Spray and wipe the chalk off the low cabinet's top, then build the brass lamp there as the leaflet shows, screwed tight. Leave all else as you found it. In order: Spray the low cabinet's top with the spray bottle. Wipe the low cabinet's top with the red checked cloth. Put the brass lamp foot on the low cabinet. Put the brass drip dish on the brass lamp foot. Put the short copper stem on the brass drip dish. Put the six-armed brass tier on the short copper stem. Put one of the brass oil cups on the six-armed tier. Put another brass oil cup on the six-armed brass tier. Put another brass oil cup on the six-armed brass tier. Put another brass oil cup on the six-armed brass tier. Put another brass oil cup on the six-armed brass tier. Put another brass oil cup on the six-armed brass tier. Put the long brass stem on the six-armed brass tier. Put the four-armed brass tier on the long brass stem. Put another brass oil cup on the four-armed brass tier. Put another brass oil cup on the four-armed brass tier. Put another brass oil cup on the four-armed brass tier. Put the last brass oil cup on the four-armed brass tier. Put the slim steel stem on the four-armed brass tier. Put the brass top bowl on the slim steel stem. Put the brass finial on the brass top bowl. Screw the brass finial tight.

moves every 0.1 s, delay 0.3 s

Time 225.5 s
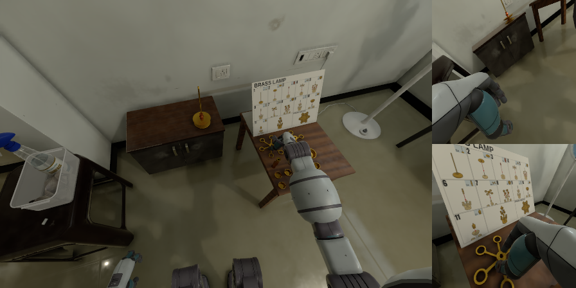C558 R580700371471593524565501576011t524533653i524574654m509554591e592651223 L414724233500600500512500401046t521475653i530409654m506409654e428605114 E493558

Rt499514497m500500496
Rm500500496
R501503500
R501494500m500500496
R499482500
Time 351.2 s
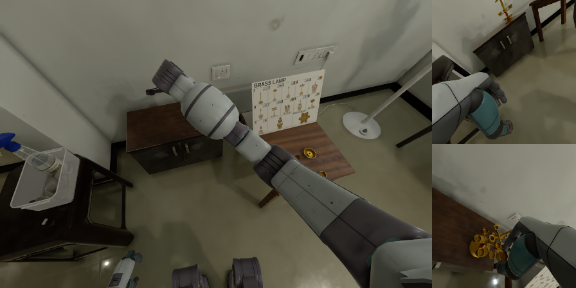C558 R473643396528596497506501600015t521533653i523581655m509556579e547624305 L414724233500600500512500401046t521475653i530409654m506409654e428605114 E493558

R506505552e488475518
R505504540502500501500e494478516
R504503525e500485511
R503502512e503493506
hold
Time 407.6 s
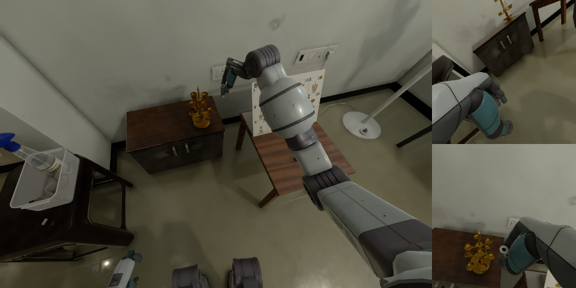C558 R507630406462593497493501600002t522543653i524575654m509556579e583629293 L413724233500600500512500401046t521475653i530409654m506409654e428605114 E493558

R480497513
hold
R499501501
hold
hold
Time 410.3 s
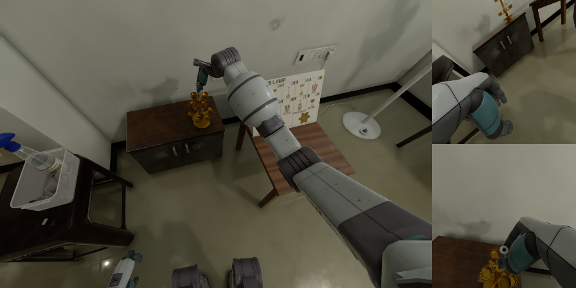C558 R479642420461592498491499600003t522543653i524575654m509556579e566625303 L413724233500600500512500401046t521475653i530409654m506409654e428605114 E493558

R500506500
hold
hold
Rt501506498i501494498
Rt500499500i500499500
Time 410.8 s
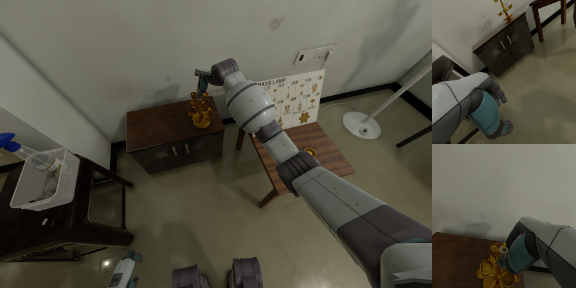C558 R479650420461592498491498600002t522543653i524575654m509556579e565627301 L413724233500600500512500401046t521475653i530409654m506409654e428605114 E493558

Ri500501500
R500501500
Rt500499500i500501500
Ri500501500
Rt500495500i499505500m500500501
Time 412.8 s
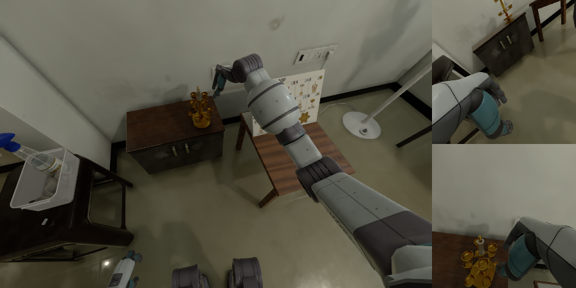C558 R501643414459591499494499600024t521527653i522589655m508554593e581627297 L413724233500600500512500401046t521475653i530409654m506409654e428605114 E493558

R542509458498503503500t500490500i500510500
R543509457498503503500
R543508458498503502500
R543510458498503502500e540498453
R544510460498503502500
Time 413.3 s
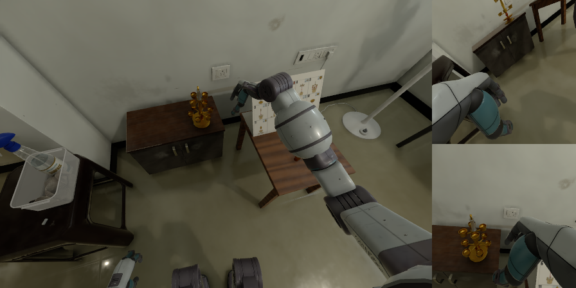C558 R523646394455590499499500600049t521511653i521606655m508554593e600634276 L413724233500600500512500401046t521475653i530409654m506409654e428605114 E493558

R545511461498504502500
R546512463498504502500
R547513465498505502500
R549514468499506501500
R550515471499507501500
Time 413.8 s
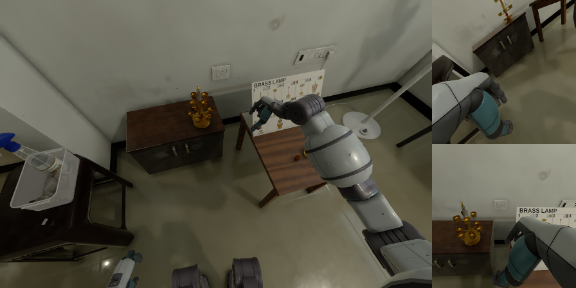C558 R544651374453588500505503600052t521509653i522607655m508554593e619633251 L413724233500600500512500401046t521475653i530409654m506409654e428605114 E493558

R552517474499508501500
R553519478499509500500
R553520482499510499500
R554521487499512499500
R554522492500513499500
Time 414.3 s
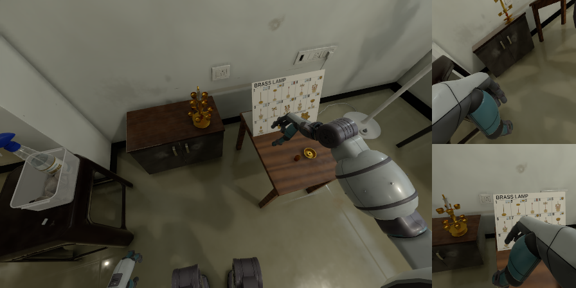C558 R569658359451587505517504599052t521509653i522607655m508554593e632628226 L413724233500600500512500401046t521475653i530409654m506409654e428605114 E493558

R554524496500513498500
R554525500500514497500
R554525503500515497500
R553526504501515497500
R552526505501514496500
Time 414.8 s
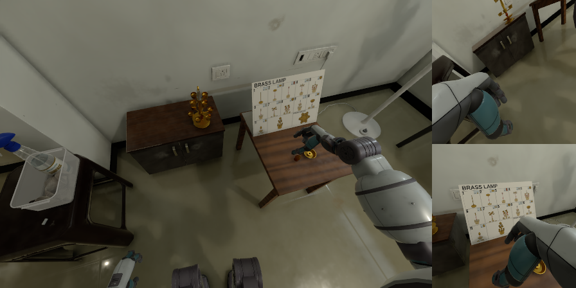C558 R597669354454588514537504593052t521509653i522607655m508554593e634625209 L413724233500600500512500401046t521475653i530409654m506409654e428605114 E493558

R552526502501514496500
R551526500500512497500
R544524496500509498500
R533519494
R520513494500502499500
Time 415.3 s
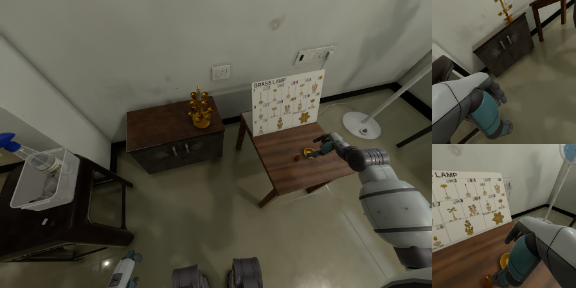C558 R624681355463589525558501582052t521509653i522607655m508554593e629629205 L413724233500600500512500401046t521475653i530409654m506409654e428605114 E493558

R509506497500501499500
hold
hold
hold
hold
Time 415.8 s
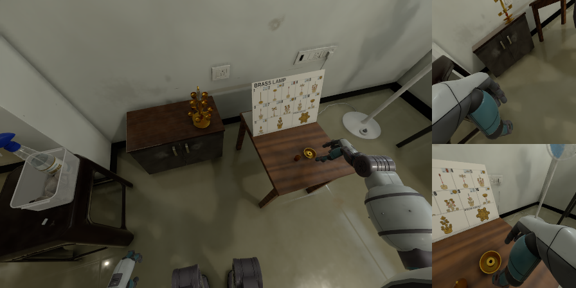C558 R636688353465590527563501578052t521509653i522607655m508554593e628629203 L413724233500600500512500401046t521475653i530409654m506409654e428605114 E493558

R494506504
R488512508
R483519512
R484520513
R489520508
R495516504
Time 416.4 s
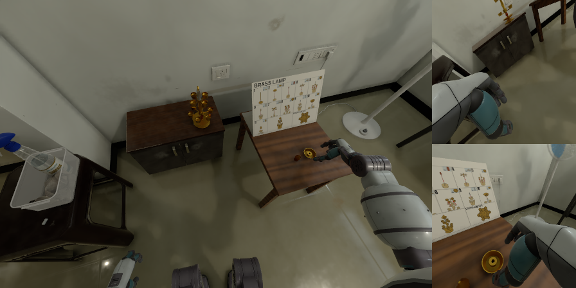C558 R634691355466590527563501578052t521509653i522607655m508554593e626631205 L413724233500600500512500401046t521475653i530409654m506409654e428605114 E493558

R499510500
hold
hold
hold
hold
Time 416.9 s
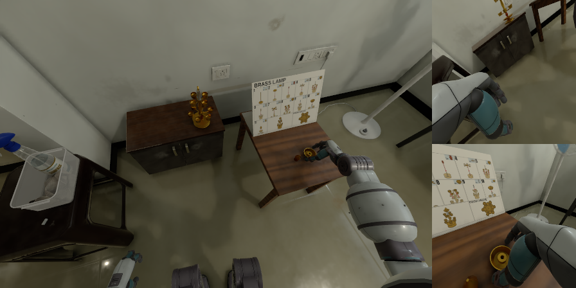C558 R629699358466590527563501578052t521509653i522607655m508554593e621635209 L413724233500600500512500401046t521475653i530409654m506409654e428605114 E493558

Rt500504500i500497500
R501499499t500508500i500494500
Rt500511500i500491500
Rt500511500i500490500
Rt500499500i500500499
Rt500502500i500496500m500500498
Rt501507499i501493499m500499496
Rt501511499i501489500
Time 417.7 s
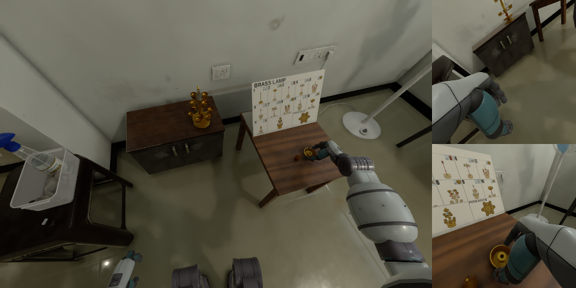C558 R629699358466590527563500578038t521518654i522599655m508554593e621635209 L413724233500600500512500401046t521475653i530409654m506409654e428605114 E493558

Rt500511499i501489499m500500496
R500498500t500511499i501489499m501500496
R500495500m501500496
R500492500m500500496
R500492500m500500496
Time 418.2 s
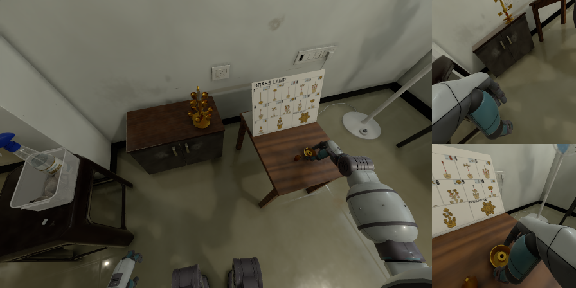C558 R629699358466590527563500578036t522519653i522597655m508554589e621635209 L413724233500600500512500401046t521475653i530409654m506409654e428605114 E493558

R500494500
R500497500t501512499m500500496
hold
hold
Rm500502498
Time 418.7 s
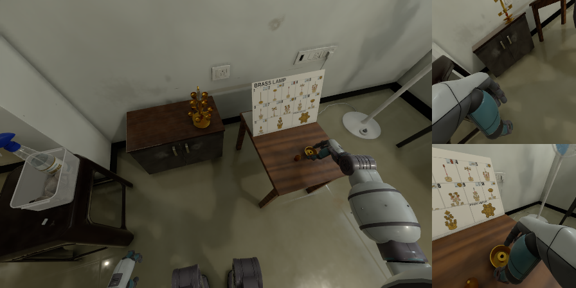C558 R629696358466590527563500578036t521519653i521597655m509554583e622635208 L413724233500600500512500401046t521475653i530409654m506409654e428605114 E493558

hold
hold
R500489500
R498477500
R489464499500498500500
R477460497500496500500
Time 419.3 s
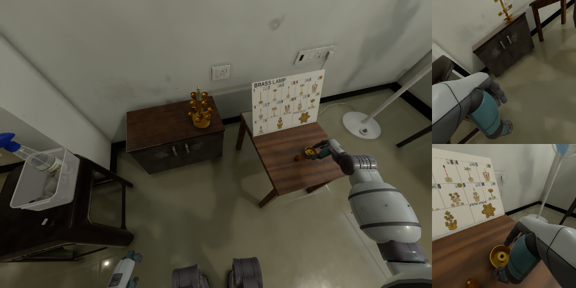C558 R629696358466590527563500578037t521519654i521597655m509556578e622635208 L413724233500600500512500401046t521475653i530409654m506409654e428605114 E493558

R463460497500493500500
R453465496500491500500
R448469495500490500500
R447470495500490501500
R447470496500490501500e507496507
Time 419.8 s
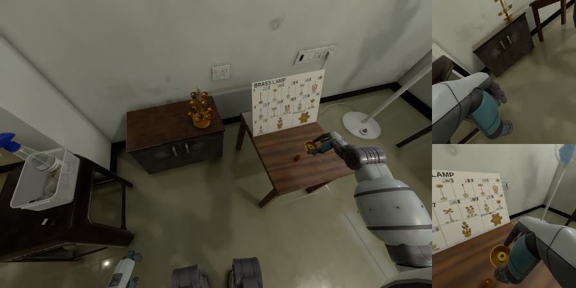C558 R619678357464590525558500582037t521519654i521597655m509556578e625632206 L413724233500600500512500401046t521475653i530409654m506409654e428605114 E493558

R446470497500490501500e507496511
R446470500500489500500t502511499e504499517
R446471503500489501500e501501524
R446473508499490501500
R447474513499490501500
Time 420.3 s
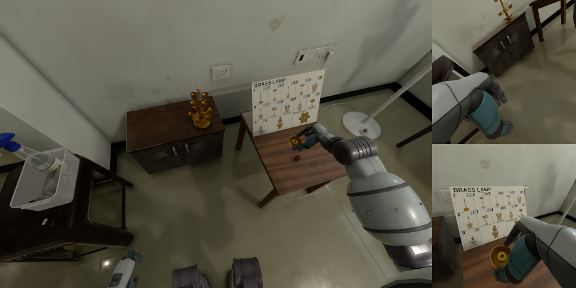C558 R592663355461590519544500590037t521519654i521597655m509556578e626631208 L413724233500600500512500401046t521475653i530409654m506409654e428605114 E493558

R447475518500490500500
R448477522500490500500
R448479526500491501500
R450480530500491501500
R451482534500492501500
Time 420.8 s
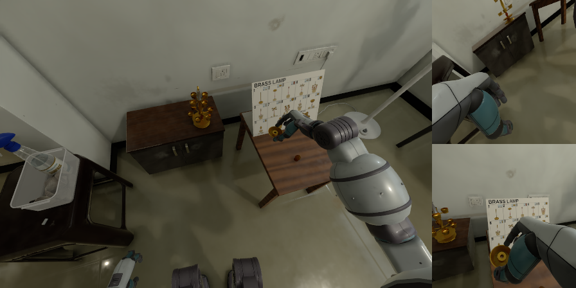C558 R565650361459590512528500596037t522519654i521597655m509556578e625633224 L413724233500600500512500401046t521475653i530409654m506409654e428605114 E493558

R454483536500492500500
R455485539500492501500
R456486541501492501500
R457487542501493501500
R458488542501493500500
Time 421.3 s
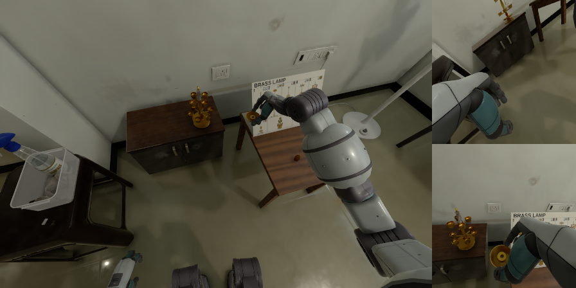C558 R541641376457590505513501599037t522519654i521597655m509556578e615636251 L413724233499600500512500401046t521475653i530409654m506409654e428605114 E493558

R458488543500493500500
R458489544500493500500
R458489544501494500500
R457489543501494501500
R456490541501495501500
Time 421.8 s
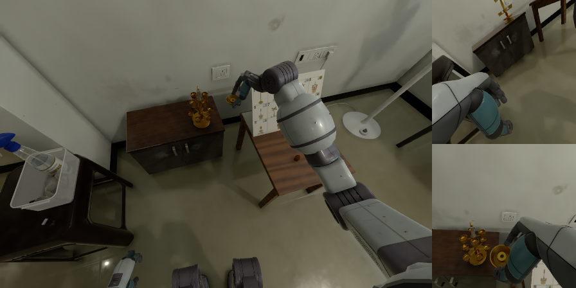C558 R519635397456590499500501600037t522519654i521597655m509556578e600633278 L413724233499600500512500401046t521475653i530409654m506409654e428605114 E493558

R457492538501496500500
R464496529501497500500
R473497520
R486500510
hold
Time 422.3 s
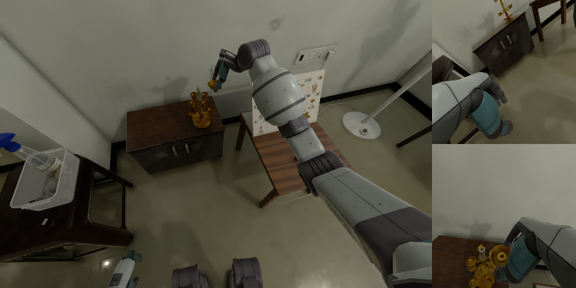C558 R498631418457590495490501599037t522519654i521597655m509556578e581624300 L414724233500600500512500401046t521475653i530409654m506409654e428605114 E493558

hold
hold
hold
R489500499
R478501498500500501500
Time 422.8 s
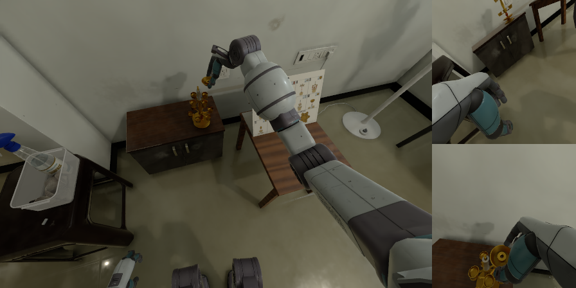C558 R493630421456590495489500599037t522519654i521597655m509556578e574622305 L413724233500600500512500401046t521475653i530409654m506409654e428605114 E493558

R468502497
R469504497499500501500
R478507497
R491512499
R499513500
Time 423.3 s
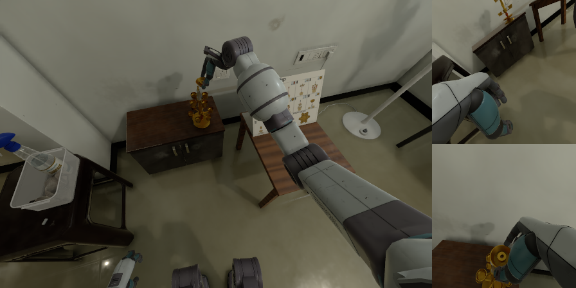C558 R484631421456589495489500599037t522519654i521597655m509556578e570622305 L414724233500600500512500401046t521475653i530409654m506409654e428605114 E493558

R500511500
hold
R500502500t500511498
hold
hold
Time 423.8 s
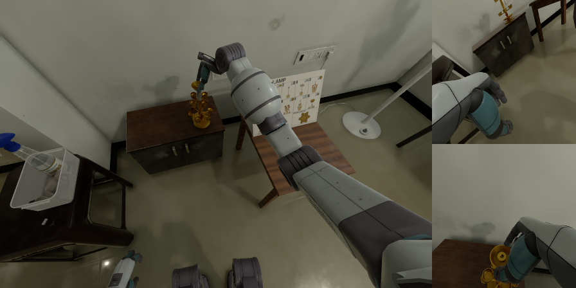C558 R480636420455589494489501599037t522519654i521597655m509556578e566624305 L413724233500600500512500401046t521475653i530409654m506409654e428605114 E493558

R500503500
R500506500
R500509500
R500508500
hold
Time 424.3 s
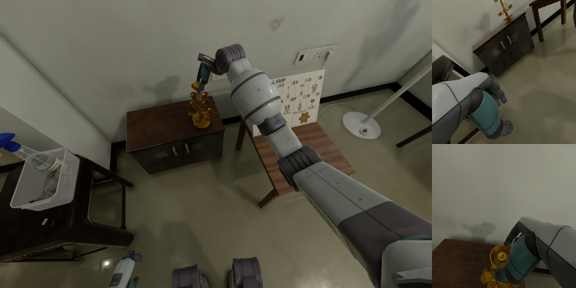C558 R480637420455589494489501599037t521519653i521597655m509556578e566624304 L413724233500600500512500401046t521475653i530409654m506409654e428605114 E493558

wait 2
R500501500t500506500i500495500
Rt501500500i500499500
Rt500499500i500501500
hold
Rt499499500i500501500
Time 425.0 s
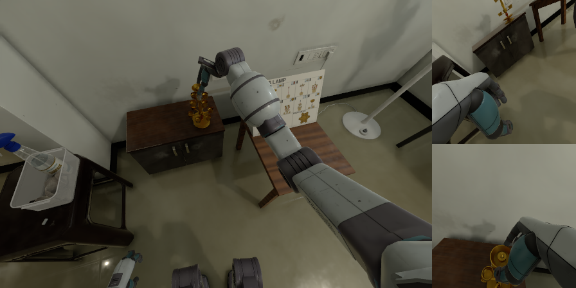C558 R480640420455589494489501599037t521519653i521597655m509556578e566625304 L413724233500600500512500401046t521475653i530409654m506409654e428605114 E493558

Rt500499500i500501500
Rt500495500i500505500m500500501
Rt500492500i500508500m500499506
Rm500500507
Rm500500507
Rm500500507
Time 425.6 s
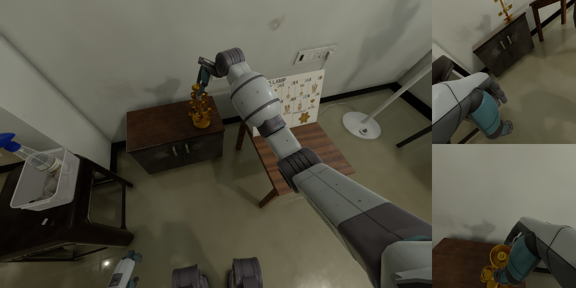C558 R480640420455589494489501599044t521515653i521602655m509556579e566625304 L413724233500600500512500401046t521475653i530409654m506409654e428605114 E493558

Rm500499506
R503495500m500499506
R507485501
R519478502
R534477502e525493503
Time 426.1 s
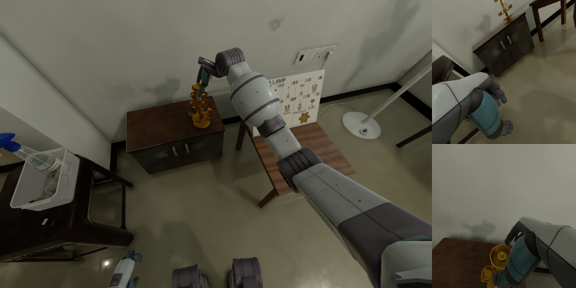C558 R480640420455589494489501599051t521509653i521607655m509555590e566625304 L413724233500600500512500401046t521475653i530409654m506409654e428605114 E493558

R548485496t500504500i500497500e536497495
R554496485500501499500t500508500i500493500
R552508474500501498500t500511500i500490500
R547517467500501498500t500511500i500489500
R543521464500501498500t500510500i501489500
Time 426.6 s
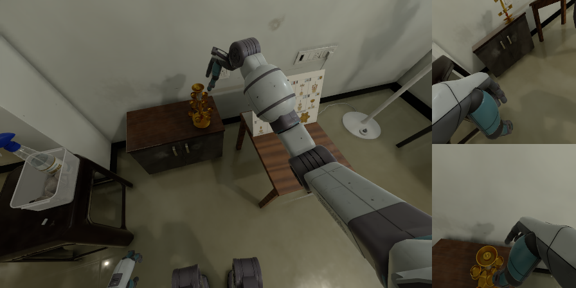C558 R495631419455589495490501599049t521511653i521606655m509554593e575623304 L413724233500600500512500401046t521475653i530409654m506409654e428605114 E493558

R542524462499501497500t500501500i500498500
R542523462499501497500t501504499i501494499m500500497
R543523462499501497500t500499500i500498500m499500500
R543524463500501497500t500503500i500497500m500500501
R544523464500502497500t500500501m500500501
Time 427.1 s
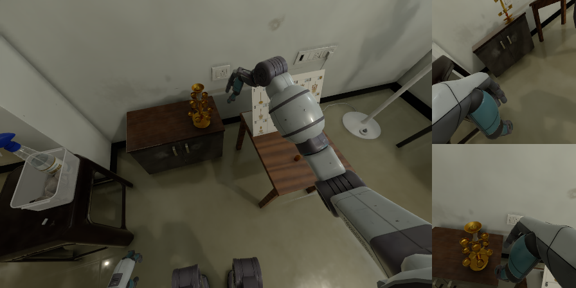C558 R518640403459591497492500600031t521523653i522593655m509554593e594630287 L413724233500600500512500401046t521475653i530409654m506409654e428605114 E493558

R544523465499503496500t500505499i500495499m500500499
R545522466499504495500t500502500i500499500m500500501
R546522468499505495500t500503500i500498500m500500501
R547523469499506495500t500505500i500495500m500500498
R548522471498508494500t500499500i500501500m500501500
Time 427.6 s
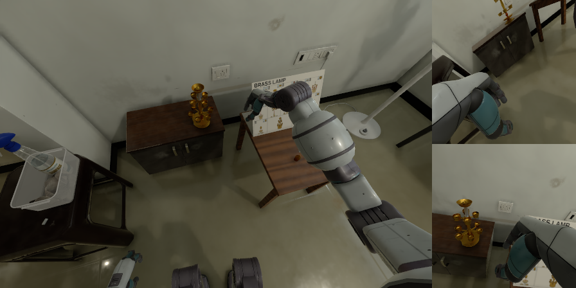C558 R540651384464593498496500600025t522526653i522588654m508554592e613633264 L413724233500600500512500401046t521475653i530409654m506409654e428605114 E493558

R548522473498509493500t500499500
R549521475498510492500m500500502
R550521476498511491500t500499500
R551521478498512490500e515492470
R552521480498513490500e512493473
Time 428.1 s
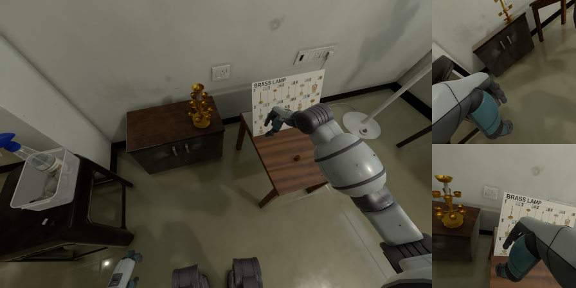C558 R564662369473596501509502600024t521527653i522589654m509555592e626631243 L413724233500600500512500401046t521475653i530409654m506409654e428605114 E493558

R552521481498514490500e508495475
R552522481497515490500e504498476
R551523481498514490500e503498477
R550524481498511491500
R543524482498508493500
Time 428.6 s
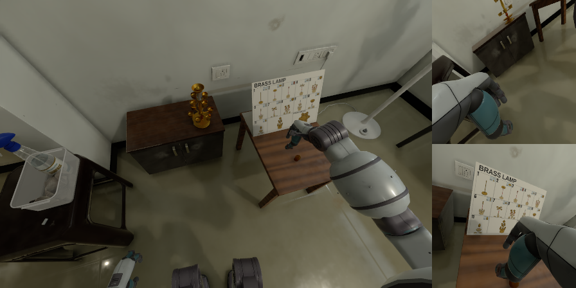C558 R590672359489599502531502595025t521527653i522589654m509554593e633627227 L413724233500600500512500401046t521475653i530409654m506409654e428605114 E493558

R532520485499505496500
R518514490
R508507495
hold
hold
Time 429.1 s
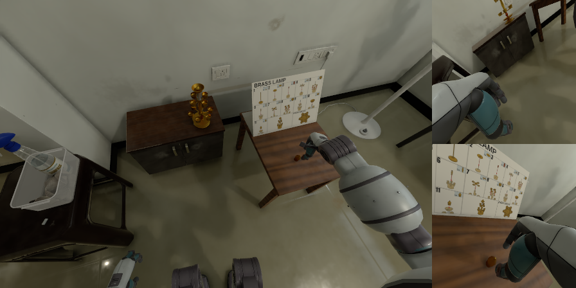C558 R611683350500600500545500589025t521527653i522589654m509554593e635625216 L413724233500600500512500401046t521475653i530409654m506409654e428605114 E493558

R497508502
R494516503
R492524504
R493525504
R495522502
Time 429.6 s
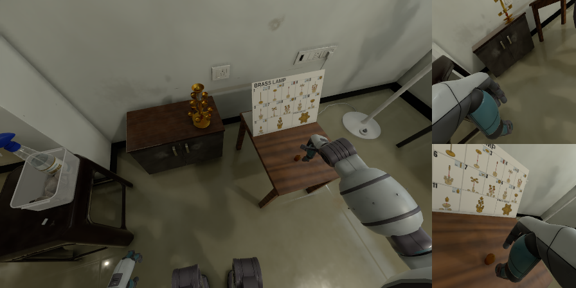C558 R612686349500600500545500589025t521527653i522589654m509554593e635625215 L413724233500600500512500401046t521475653i530409654m506409654e428605114 E493558

R498516501
R500509500
hold
hold
hold
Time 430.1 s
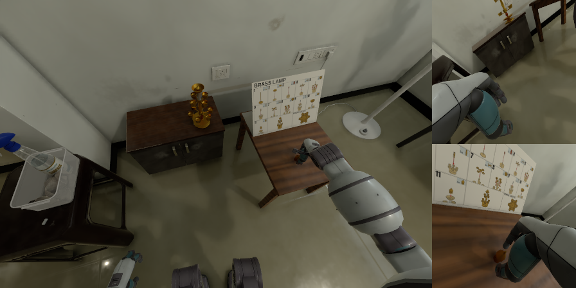C558 R609696351500600500545500589025t521527653i522589654m509554593e629630216 L413724233500600500512500401046t521475653i530409654m506409654e428605114 E493558

R498500500
R496500501
hold
hold
R500500500
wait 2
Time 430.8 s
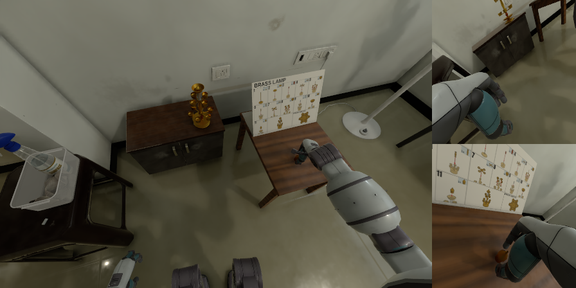C558 R608697351500600500545500589025t521527653i522589654m509554593e629631216 L413724233500600500512500401046t521475653i530409654m506409654e428605114 E493558

Rt500503500i500498500
Rt500507500i501494500
Rt500510500i501491500
Rt500511500i501489500
Rt500499500i499500500
Rt500501499i500499499m500500498
Rt501505498i501495498m500499496
Rt501511498i502489498
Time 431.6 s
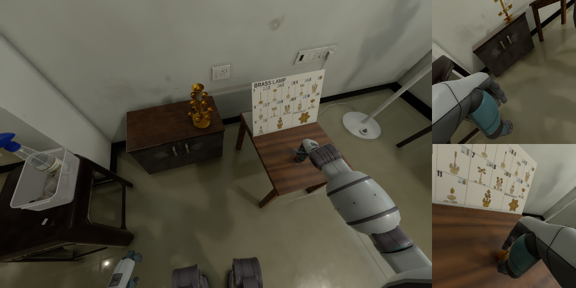C558 R608697351500600500545500589012t521536653i523581655m509554593e628631216 L413724233500600500512500401046t521475653i530409654m506409654e428605114 E493558

Rm500500496
Rm500500496
Ri501492498m500500496
Rm500500496
Rm500500496
R500499500
